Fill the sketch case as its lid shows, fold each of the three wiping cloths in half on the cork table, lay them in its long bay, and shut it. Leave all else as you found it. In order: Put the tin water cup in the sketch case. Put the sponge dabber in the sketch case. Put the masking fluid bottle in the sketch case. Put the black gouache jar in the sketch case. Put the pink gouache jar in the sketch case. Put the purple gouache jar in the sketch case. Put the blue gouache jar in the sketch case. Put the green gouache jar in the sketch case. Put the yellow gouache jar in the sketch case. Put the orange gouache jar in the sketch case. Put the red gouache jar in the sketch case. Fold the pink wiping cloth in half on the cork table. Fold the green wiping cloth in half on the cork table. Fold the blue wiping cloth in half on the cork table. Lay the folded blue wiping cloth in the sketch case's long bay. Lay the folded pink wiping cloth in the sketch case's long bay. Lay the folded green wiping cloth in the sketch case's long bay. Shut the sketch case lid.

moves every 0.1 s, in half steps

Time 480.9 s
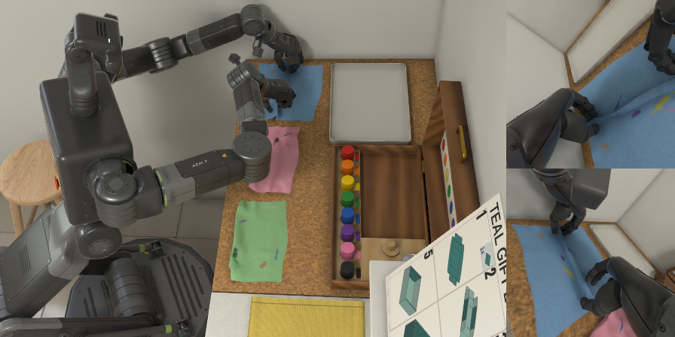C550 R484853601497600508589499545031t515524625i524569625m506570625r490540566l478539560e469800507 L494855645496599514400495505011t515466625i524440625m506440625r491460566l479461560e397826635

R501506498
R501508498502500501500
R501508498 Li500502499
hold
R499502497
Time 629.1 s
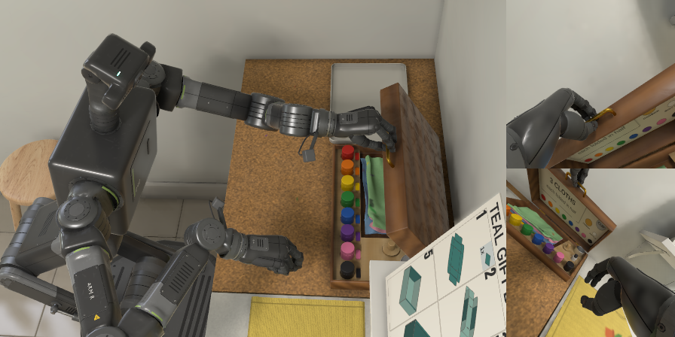C550 R486823445530595498595470505025t515527625i524566626m506567625r490540566l478539560e404787378 L548791501569573494428569506000t515459624i524448625m506449624r490457556l478458551e476821565

L472502503
L476502504501500498500
L481500504
L486498503
hold
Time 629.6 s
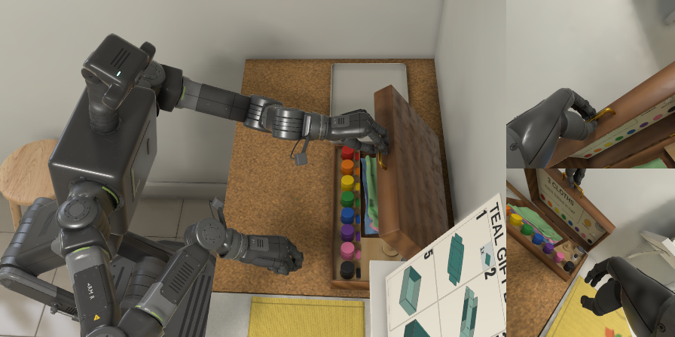C550 R486823445530595498595470505025t515527625i524566626m506567625r490540566l478539560e404787378 L545793502569572495428569506000t515459624i524448625m506449624r490457556l478458551e474823566

hold
hold
hold
L492494502
L490496501498502499500
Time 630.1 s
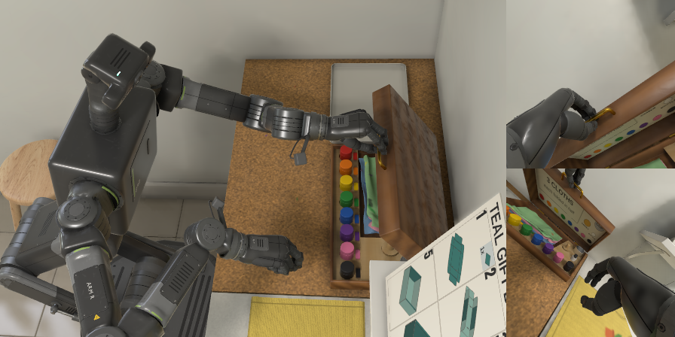C550 R486823445530595498595470505025t515527625i524566626m506567625r490540566l478539560e405787378 L544793502569572495428569506000t514459624i524448625m506449624r490457556l478458551e474824566

L487500501
L486502500
L483506501t501484494i498507497m500502499
L483506501500502500500t501485494m500506497
L482506502
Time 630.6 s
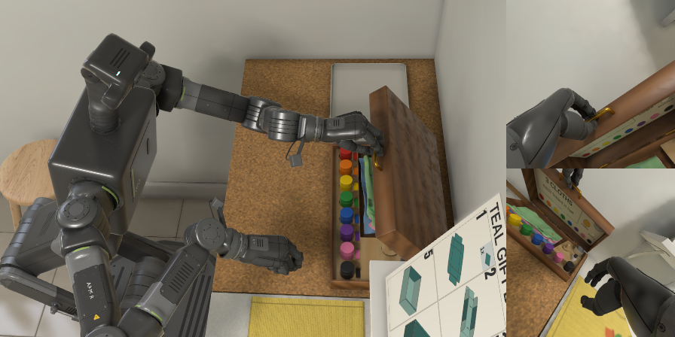C550 R486823445531595498595470505025t515527625i524566626m506567625r490540566l478539560e405787378 L542795502570571494429570506000t514458623i523448625m506449624r490457556l478458551e473826567

L483504501
L484504502500500500500
L487502501
Li499508497m499505497
L493498500500500500500t501485494
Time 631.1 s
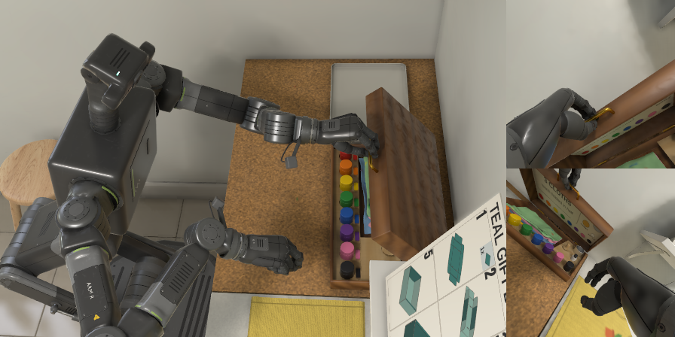C550 R486823445530595498595470505025t515527625i524566626m506567625r490540566l478539560e405787378 L540796502570571493429570506000t514458623i523448625m506450624r490457556l478458551e472828568

hold
hold
hold
Le508484517
Le518458538
Le526432555
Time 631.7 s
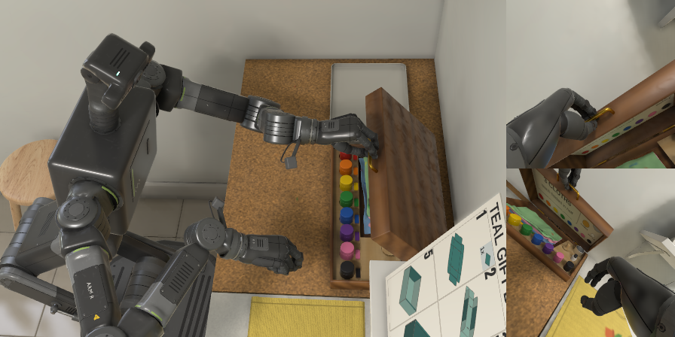C550 R486823445530595498595470505025t515527625i524566626m506567625r490540566l478539560e405787378 L540796502570571493429571506000t514458623i524449625m506450624r490457556l478458551e473827569

Le533410567
Le531400566
Le521418545
Le516416537
Le512416532
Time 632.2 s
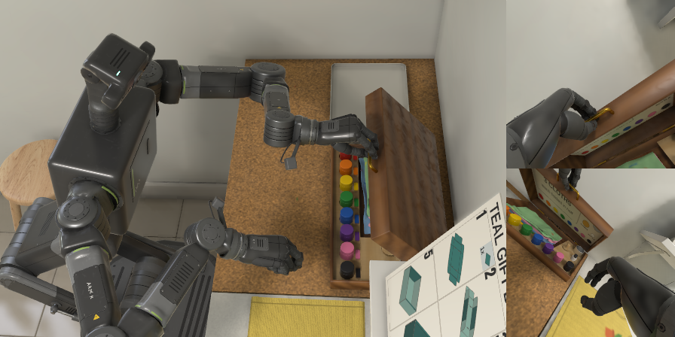C550 R486823445530595498595470505025t515527625i524566626m506567625r490540566l478539560e405787378 L539797502570571493430571506000t514458623i524449625m506450624r490457556l478458551e479807581

Lt503485494e509416527
Le505436518
hold
hold
hold
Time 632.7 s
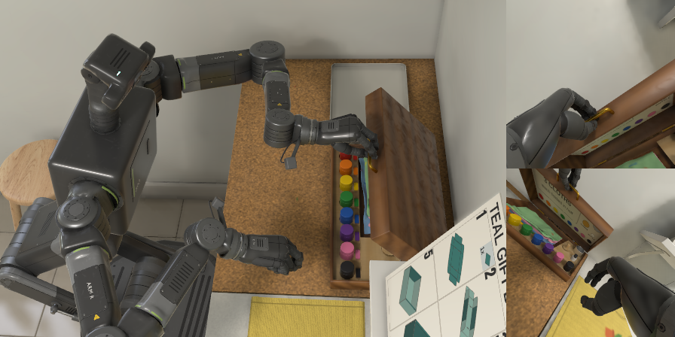C550 R486823445530595498595470505025t515527625i524566626m506567625r490540566l478539560e405787378 L539797502570571493429570506000t515458623i525449625m506450624r490457556l478458551e480795585

L493496503
L491500503t502487495m500504498
L488504504501500498500t502488496i497507497
L483508503t502489496m500503499
L481512504
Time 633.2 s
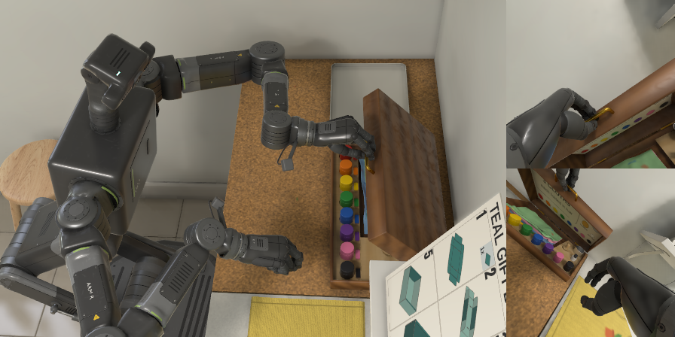C550 R486823445531595498595470505025t515527625i524566626m506567625r490540566l478539560e405787378 L537798502571570493430571507000t515458624i523448625m506450624r490457556l478458551e480796585

L478516505501498498500t502490496i498506497
L472522506e497512505
L468526505499500497500i499506498e496514507
L468528505t501491497e496516507
L468528505499500497500e497520505
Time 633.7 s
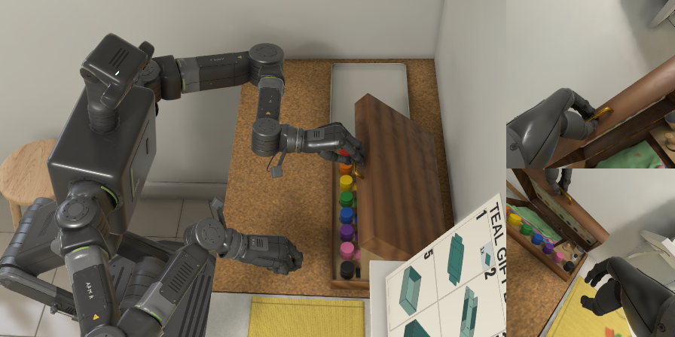C550 R486823445530595498595470505025t515527625i524566626m506567625r490540566l478539560e405787378 L531804503572569493431572506000t515458623i524448625m506450624r490457556l478458551e479799587

L471528505e496520502
L471530505499500497500e496520502
L473532504499500497500e496520502
L473536504e496520502
R499496502 L475532505499500497500
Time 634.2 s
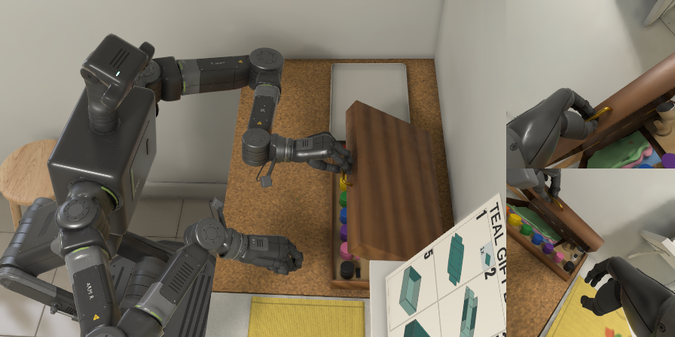C550 R486823445531595498595470505025t515527625i524566626m506567625r490540566l478539560e405788378 L525812503573568493433574506000t515458623i524449625m506450624r490457556l478458551e478804587

L475532505499500497500
L476534504
L479532503499500497500i499504499
L479532503
L481530504501500496500
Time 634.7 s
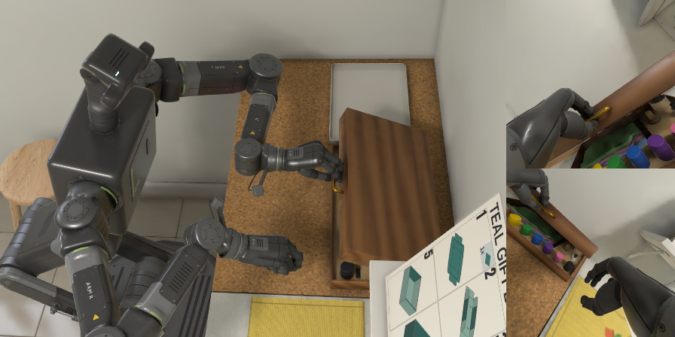C550 R486823445531595498595470505025t515527625i524566626m506567625r490540566l478539560e405787378 L520820504575566493434575506000t515458624i524449625m506450624r490457556l478458551e476809588

L483528503i499504498e496514499
L486524503t501490497e497510498
L491518503e497508498
L492516502e497508498
hold
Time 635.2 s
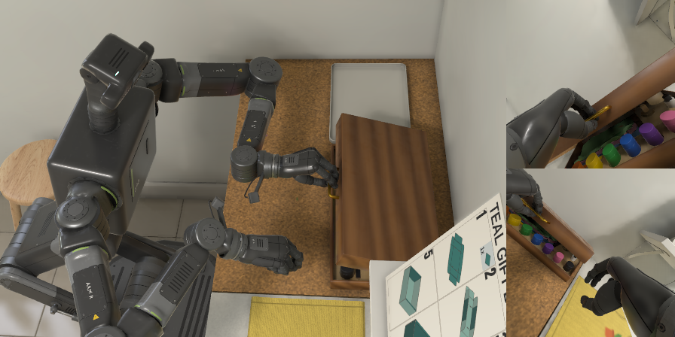C550 R486823445531595498595470505025t515527625i524566626m506567625r490540566l478539560e405787378 L517825504576565493435576506000t515457624i524449625m506450624r490457556l478458551e475812588

Li498505498
L499498502
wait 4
L501500503
hold
hold
hold
L501500503
L501504503
L498508503499498497500
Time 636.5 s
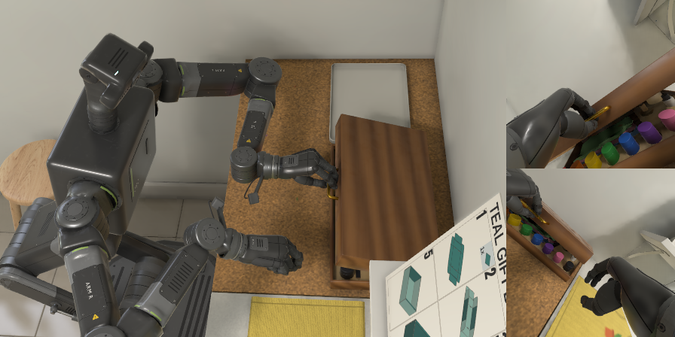C550 R486823445531595498595470505025t515527625i524566626m506567625r490540566l478539560e405787378 L517826504576565493435576506000t515458624i523450625m506450624r490457556l478458551e475813588

L496510502
L495510504
L495510504
L495512504
L493510503
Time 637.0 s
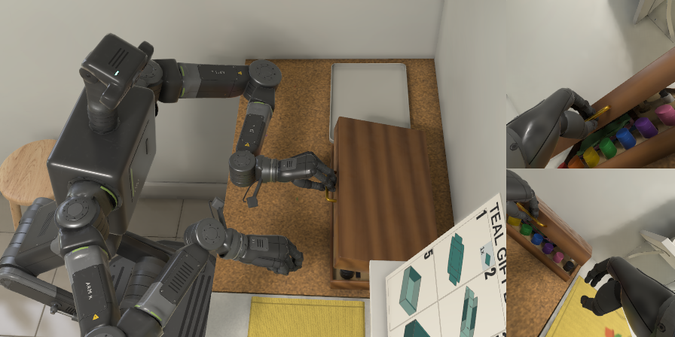C550 R486823445531595498595470505025t515527625i524566626m506567625r490540566l478539560e405787378 L516829504576564493436577506000t515458624i523450625m506450624r490457556l478458551e475815588

L493510503
L493510503
L496512502
L496510502
L496510502
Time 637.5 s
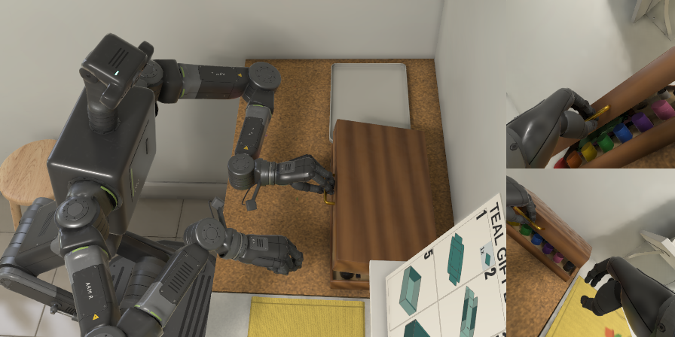C550 R486823445531595498595470505025t515527625i524566626m506567625r490540566l478539560e405787378 L515832504576564493436577506000t515458624i523450625m506450624r490457556l478458551e474817588

L496510502
L496510502
L496510502e501502498
L496510502e501502498
L496510502e498502499
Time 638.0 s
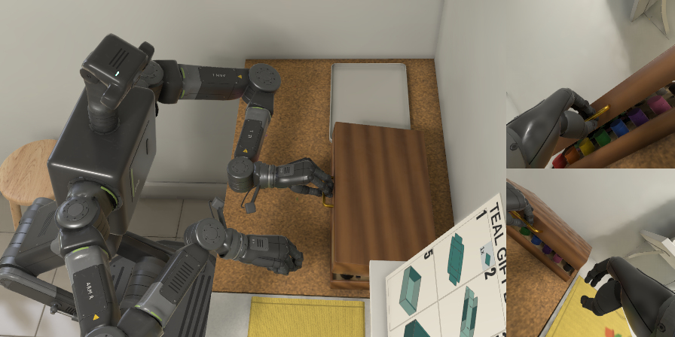C550 R486823445531595498595470505025t515527625i524566626m506567625r490540566l478539560e405788378 L514835504576564493436577506000t515458624i523450625m506450624r490457556l478458551e474818587

L496510502e497506498
L496512502e498506499
L496512502e498508499
L496510502e498506499
L496510502e496506499
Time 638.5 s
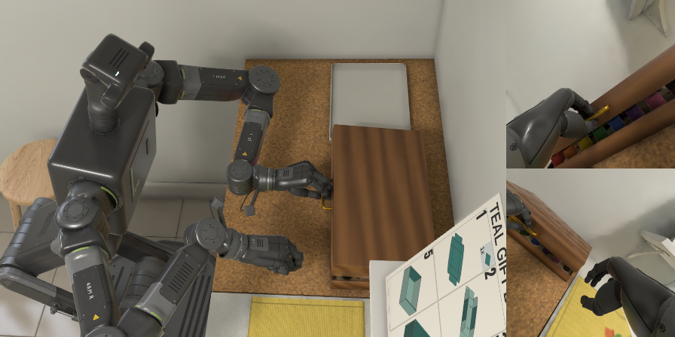C550 R486823445531595498595470505025t515527625i524566626m506567625r490540566l478539560e405787378 L514838504576564493436577506000t515458624i523450625m506450624r490457556l478458551e473819587

L496512502e496506499
L496510502e497506498
L496510502e498506499
L496512502e498506499
L496512502
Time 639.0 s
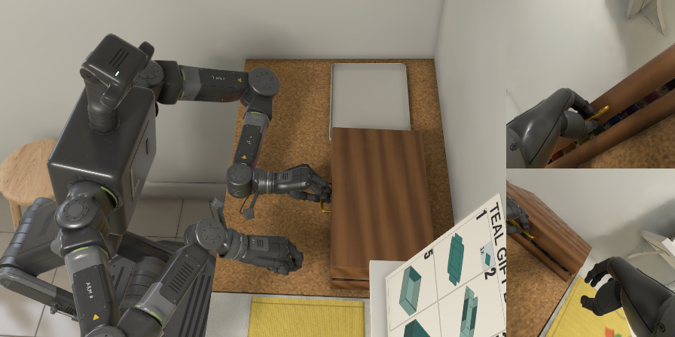C550 R486823445531595498595470505025t515527625i524566626m506567625r490540566l478539560e405787378 L513841504576564494436577506000t515458624i523450625m506450624r490457556l478458551e472821587

L499510502
L499510502
L499510502
L499512502
L499510502
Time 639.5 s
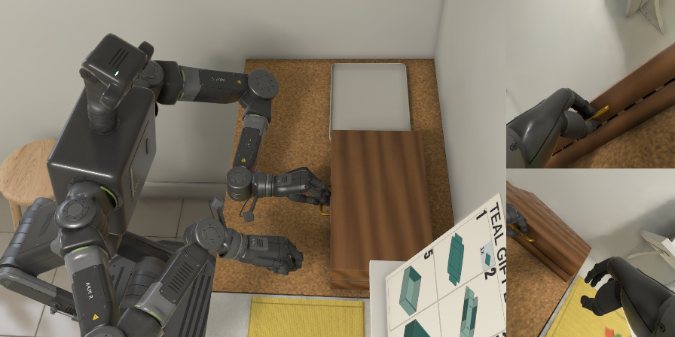C550 R486823445531595498595470505025t515527625i524566626m506567625r490540566l478539560e405787378 L513844504577564494436577506000t515458624i523450625m506451624r490457556l478458551e472822587

L499510502
L499510502
L499512502
L499514502500500500500
L499514502
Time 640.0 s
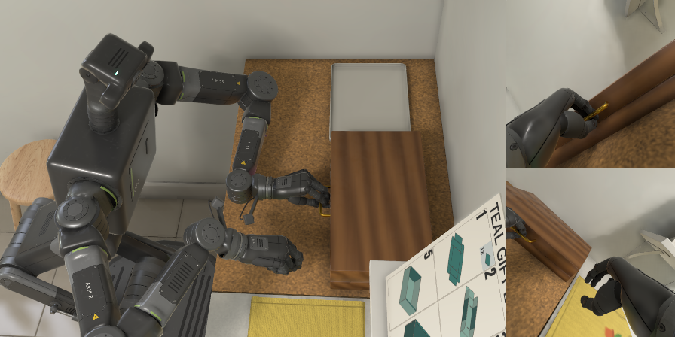C550 R486823445531595498595470505025t515527625i524566626m506567625r490540566l478539560e405787378 L513847504577563494437577505000t515457624i523448625m506451624r490457556l478458551e471824587

L499514502i499506498
L499498502500500500500
hold
hold
L499498502
hold
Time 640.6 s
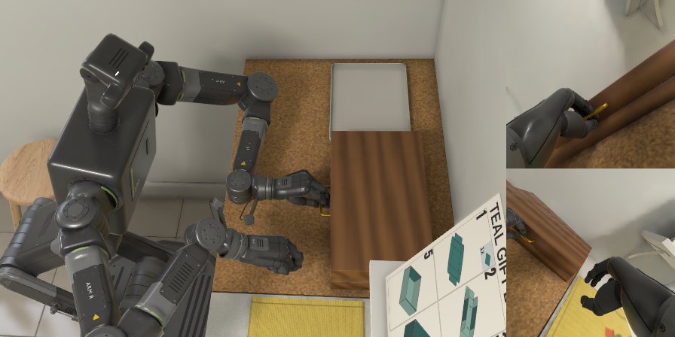C550 R486823445531595498595470505025t515527625i524566626m506567625r490540566l478539560e405787378 L513846505577564494437577505000t516457624i524448625m506451624r490457556l478458551e471824587

hold
L496496502t501492496
L494494501t501498498i499501499m500497500r500501502l500500501
L493494503t500508500i500493500m500489501r500502506l500501503
L492492502500502500500t500514501i501488501m500485502r500501506l501502507
L491490503i501488500m500485502r500501505
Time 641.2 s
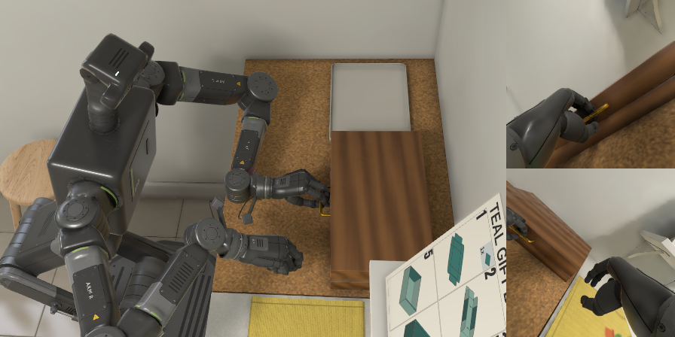C550 R486823445531595498595470505025t515527625i524566626m506567625r490540566l478539560e405787378 L511846505577564493436577505009t516466624i524440626m506443624r490459561l479460556e471824587

L492490502500500500500i500493500m500487502
L492488502m500490502r500500502l500500502
L491488503t499500500i499500500r500500502
L486484503m501495501r500500502l500500501
L483484503
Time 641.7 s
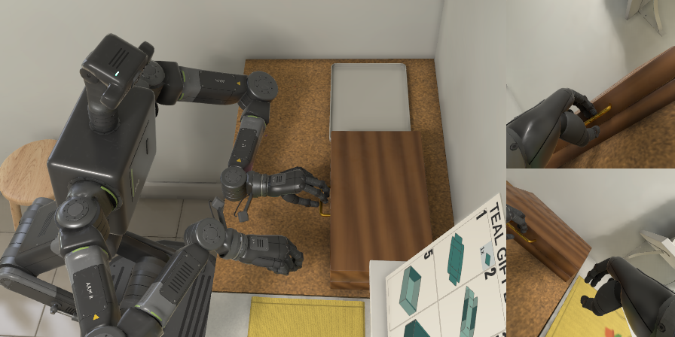C550 R486823445531595498595470505025t515527625i524566626m506567625r490540566l478539560e405787378 L509843505577564493436577505022t515470624i523436625m506431626r490459565l479461559e471824587

L479480503m500502500r500501501
L478480505m500504500r500501501
L483486503
L492494502m500503499
L497498501
Lm500501500
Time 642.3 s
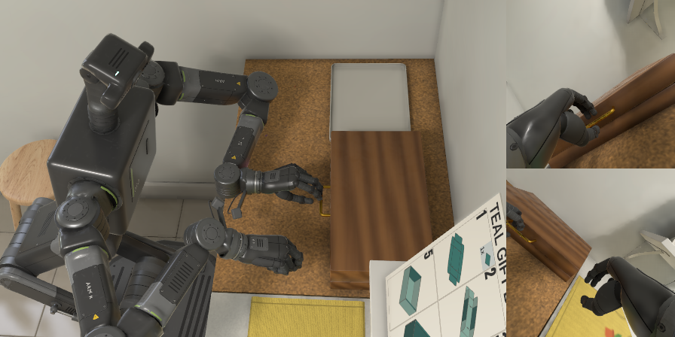C550 R486823445531595498595470505025t515527625i524566626m506567625r490540566l478539560e405787378 L506841505577564494436577505019t515470624i523436625m507436625r490460566l479461559e471824587

hold
Rt500495500i500505500m500505500 L496494502t500507500i500494500m500494500
R496496502t500490500i500511500m500510500 L492488505501500503500t500512500i500488500m500488500e504488501
Rt500485500i500516500m500515500 L490482508500500507500t500517500i500484500m500483500
R493496503t500482500i500517500m500517500 L488476511501500510500t500518500i500482500m500482500
R492496505t500481500i500518500m500518500 L482472512501500513500t500519500i500482500m500482500
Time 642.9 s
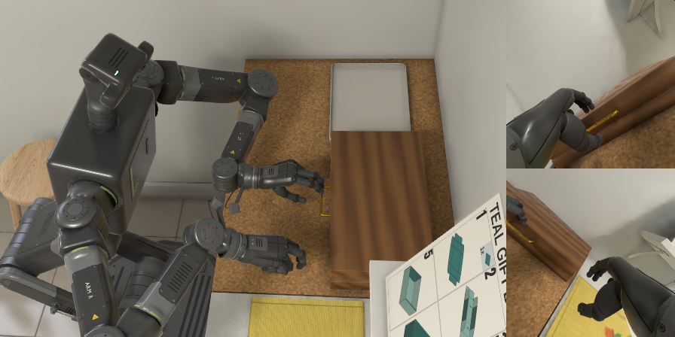C550 R486822445531595498595470505060t515510625i524584626m506584626r490540566l478539560e404787378 L504838506574567494433574506057t515489624i523417626m507417625r490460566l479461559e472822587

R492494505t500481500i500517500m500518500 L480466513501500513500t500519500i500482500m500482500
R492492505t500482499i500515500m500518500 L478462515501502513500t501517500i500484500m500482500
R493494503t500487498i499510499m500513500 L482464517502502516500t500514499i500489500m500486500
R492494505i500507498 L481466518502502516500i500493499
R492494505i500504499 L482468520502500516500t500504499i500496499e508478510
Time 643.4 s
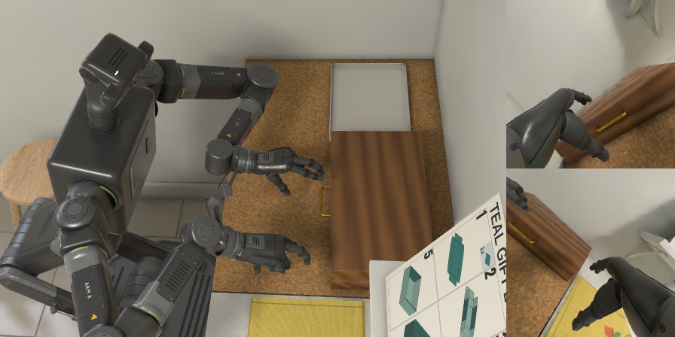C550 R484821446531595498595470505096t515488623i524604625m506606626r490540566l478539560e404787378 L499830510565576494425565508096t515511623i524396625m507395626r490460566l479461559e472819590

R492494505 L482470520503502514500
R492494505 L486470522505502515500
R492494505 L486472522503502517500
R491494503 L486472522502502516500
R492494502 L486474522503502514500
